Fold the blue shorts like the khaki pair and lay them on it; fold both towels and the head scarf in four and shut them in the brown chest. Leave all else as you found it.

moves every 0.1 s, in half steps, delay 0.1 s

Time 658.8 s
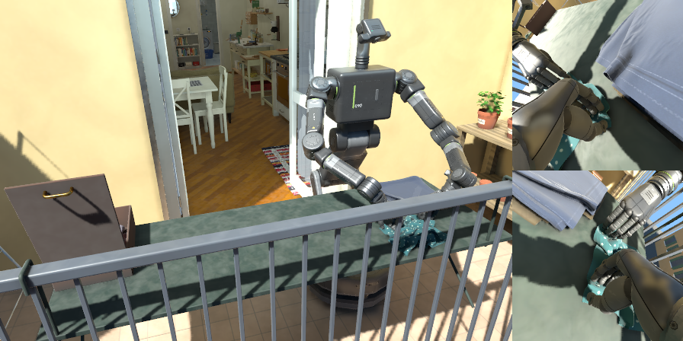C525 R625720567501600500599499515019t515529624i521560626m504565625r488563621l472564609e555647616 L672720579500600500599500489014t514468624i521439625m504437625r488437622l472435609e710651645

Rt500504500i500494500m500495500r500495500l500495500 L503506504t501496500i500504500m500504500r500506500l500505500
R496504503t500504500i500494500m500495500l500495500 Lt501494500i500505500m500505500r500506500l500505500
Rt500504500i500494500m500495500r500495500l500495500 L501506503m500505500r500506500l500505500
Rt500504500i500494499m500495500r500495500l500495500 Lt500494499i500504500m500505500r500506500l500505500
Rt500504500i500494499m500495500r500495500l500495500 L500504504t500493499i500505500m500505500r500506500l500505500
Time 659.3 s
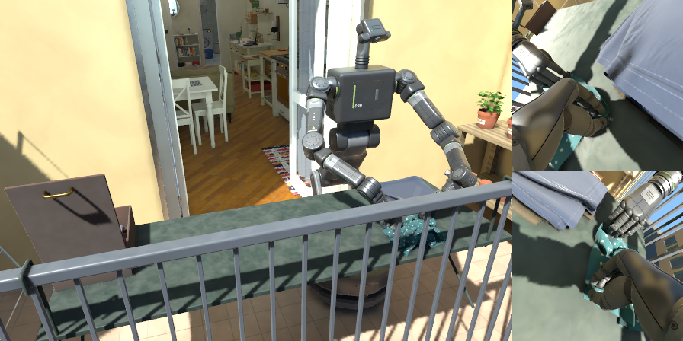C525 R625720567501600500599499515005t515534624i521551626m504557625r488556622l472557609e555647616 L672720579500600500599500489004t515463625i521445625m504443625r487446622l472443609e710651645

R498506504t500505500i500495499m500495500r500495500l500495500 Lt500492499m500505500r500506500l500505500
Rt500505500m500495500r500495500l500495500 Lt500498500i500505500m500506500r500505499l500505500
R498504504t500501500m500495500r500495500l500495500 Lt500499499i500506499m500506499l500505500
Rm500495500r500495500 L503508504m500507499
Rt500504499i500498499m500499500 L501506503t500494498i499502499m501502499r500501500
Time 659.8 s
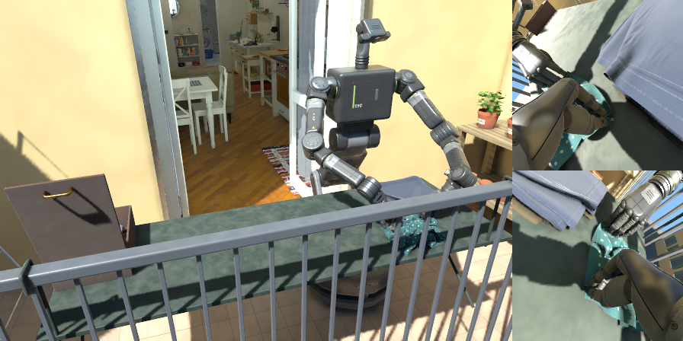C525 R625720567500600499599500515000t515535625i521550625m504550626r488549622l472549609e555647616 L672720579500600500599500489000t515464625i522450625m503449625r487452621l472450609e710651645

Rt501515495i499493497m501498498 Lt501482495i499506498m501503499
Rt503525491i498487495m501496497 Lt502472490i498511495m501504497
Rt504531487i498483493m501493496 Lt504465485i498515493m501507496
Lm501508496
R499506502t504529487 Lt504467485
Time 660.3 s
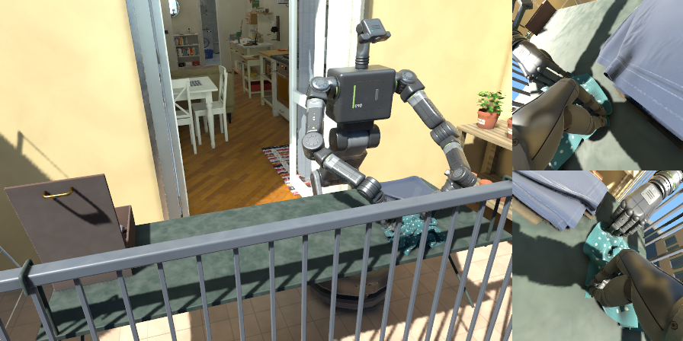C525 R625720567500600500599500515000t514538624i519550625m504550625r488547622l472549609e555647616 L672720579500600500599500489000t516462625i523449626m505449625r487453622l472451609e710651645

Lm500508496
R499504502
hold
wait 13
R496494503 L503496504500498500500
R496482503 L503484504500494500500
